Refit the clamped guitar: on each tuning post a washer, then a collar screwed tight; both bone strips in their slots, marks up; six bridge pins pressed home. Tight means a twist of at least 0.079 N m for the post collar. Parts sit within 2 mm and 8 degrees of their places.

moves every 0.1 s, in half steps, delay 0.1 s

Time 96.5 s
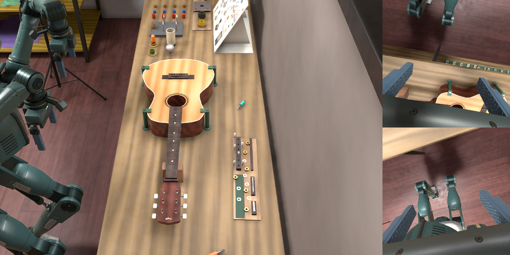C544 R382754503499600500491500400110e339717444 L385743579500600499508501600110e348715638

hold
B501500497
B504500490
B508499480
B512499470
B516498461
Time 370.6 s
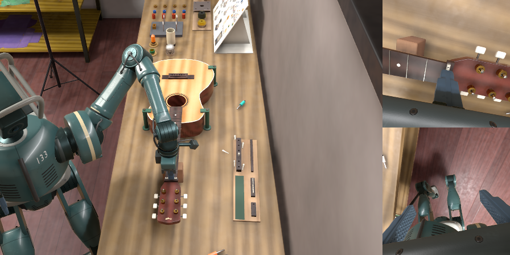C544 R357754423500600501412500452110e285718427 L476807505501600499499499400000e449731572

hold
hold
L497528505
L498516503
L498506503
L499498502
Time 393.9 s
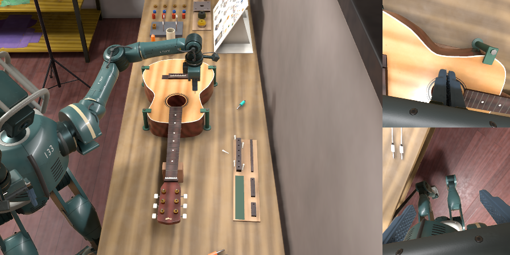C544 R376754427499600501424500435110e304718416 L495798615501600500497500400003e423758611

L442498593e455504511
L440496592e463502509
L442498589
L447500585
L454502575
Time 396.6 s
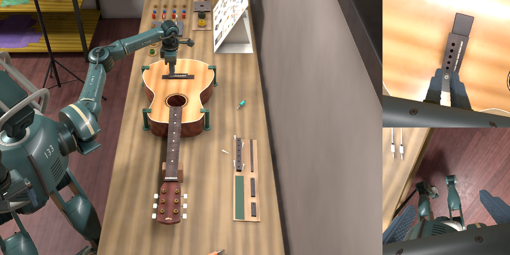C544 R376754427499600500424500435110e304718416 L471807650500600500497500400014e406763615

L500488500
L500494500
hold
hold
L500500500500500500486
hold
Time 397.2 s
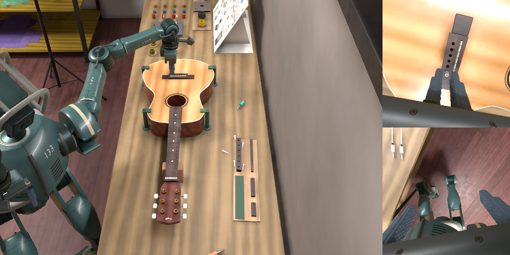C544 R376754427499600500424500435110e304718416 L471805650500600500497500400014e407762615

L500506500
L500512500
L500514500
L500516500
L502518501
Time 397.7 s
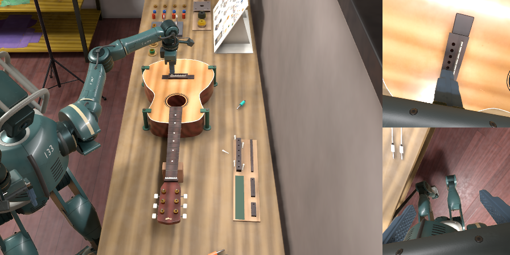C544 R376754426500600501424500434110e304718416 L471807650501600500497500400000e406762615

L502516501
L500508500e499510502
L498496499
L499494497
hold
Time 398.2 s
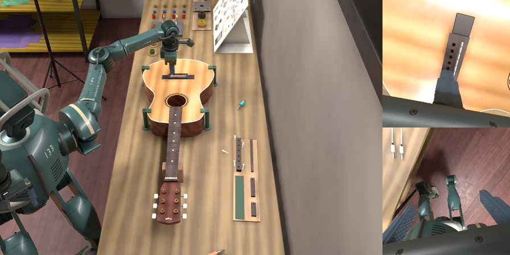C544 R376754427499600500424500434110e304718416 L471807650500600500497500400000e406763615

hold
hold
L507486490500488500517
L516472472500476500500
L534474441500462500500
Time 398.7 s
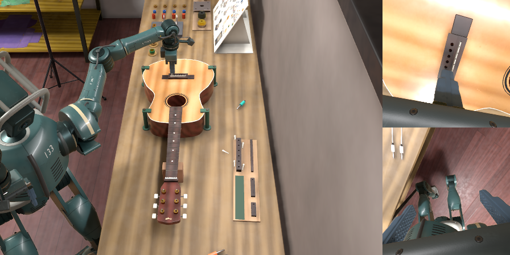C544 R376754427499600500424500435110e304718416 L472806650500600500500500400000e406762615

L549488415501450498500
L555496402501442498500
L556498400500438500500e530494494
L557500399498438499500
L556502400499438497500
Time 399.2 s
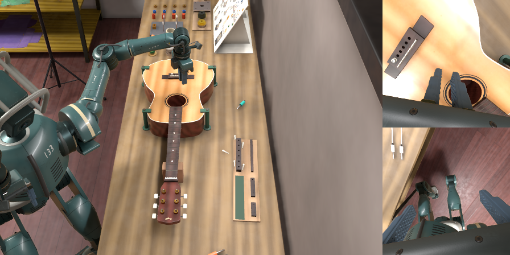C544 R376754426499600500424500434110e304718416 L484801628500600500544500410017e412758614

L555500402499440497500
L556500400498440499500
L557500399498438499500e564496479
L557500399498438499500e566502476
L557500401499438497500e568504473
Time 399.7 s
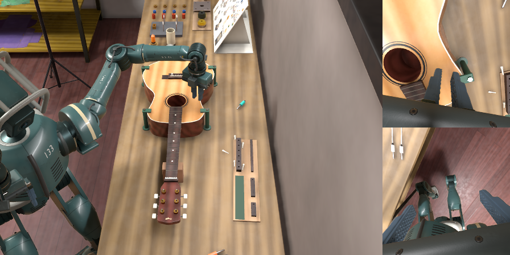C544 R376754427499600500424500435110e304718416 L500801599500600500587500452017e425756609

L556502400499438497500e570510469
L556500400498438499500e575514463
L556500400498440499500e578524458
L557502401500440500500
L554506406498440499500
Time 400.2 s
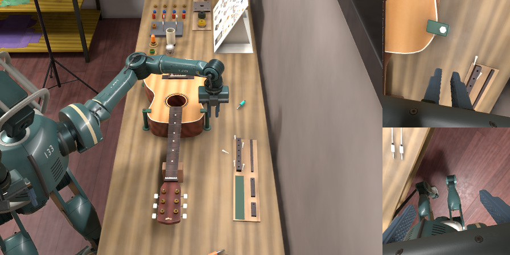C544 R376754427499600500424500434110e304718416 L515800573500600500600500504017e444759600

L545538424498440499500
L531570446499440497500
L518588469499444497500
L506590487499448497500
L500572500500460500500
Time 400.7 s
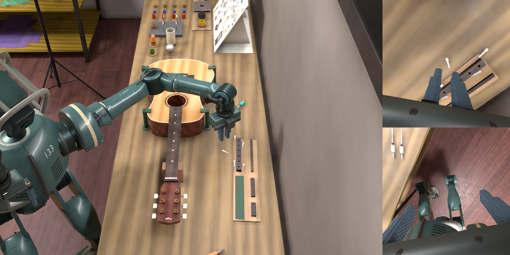C544 R376754427499600500424500434110e304718416 L524813557500600500586500550017e458770591

L499548502500474500500
L500522500498488499500
hold
L500500500500500500500
L500500500
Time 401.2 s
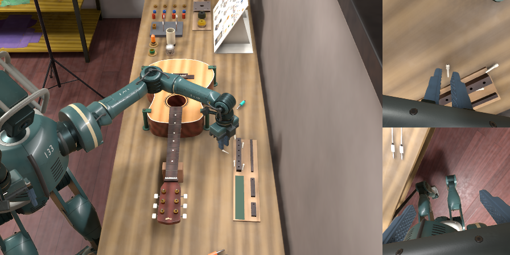C544 R376754427500600500424500435110e304718416 L524824557500600500573500568017e457769592

L500502500500500500497
L501512503500498500500
L501526506500494500500
L499532504
L501530503
